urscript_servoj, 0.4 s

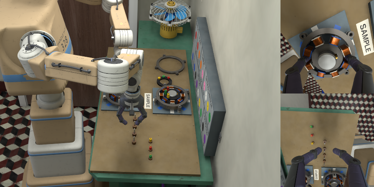R joints 105 38 -118 117 -68 2 -6, 342 -272 986, 0 0 -100, -99 14 0, 30, tips 0 -23 146, 0 23 146. L joints 81 -7 -114 79 -66 -4 -33, 328 34 872, -1 0 -100, 86 -51 0, 93, tips 0 55 147, 0 -54 148. Torso joints 604. Base. Camera 221 -1295 2049, 11 74 -66, 99 -12 3
servoj([1.8291, 0.6701, -2.0552, 2.0356, -1.1919, 0.0330, -0.1019]) # right
rq_move(195) # right
set_thumb([0.000, -0.023, 0.146]) # right
set_index([0.000, 0.023, 0.146]) # right
servoj([1.4162, -0.1305, -1.9849, 1.3742, -1.1514, -0.0769, -0.5845]) # left
rq_move(67) # left
set_thumb([0.000, 0.055, 0.147]) # left
set_index([0.000, -0.054, 0.148]) # left
set_torso([0.604])
set_base([0.000, 0.000, 0.0000])

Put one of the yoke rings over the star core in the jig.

servoj([1.8293, 0.6701, -2.0550, 2.0366, -1.1921, 0.0327, -0.1009]) # right
set_thumb([0.000, -0.024, 0.146]) # right
set_index([0.000, 0.024, 0.147]) # right
servoj([1.4624, -0.1166, -1.9467, 1.4269, -1.1938, -0.0554, -0.5520]) # left
rq_move(66) # left
set_thumb([0.000, 0.056, 0.146]) # left
set_index([0.000, -0.056, 0.147]) # left
set_base([0.000, 0.000, 0.0001])
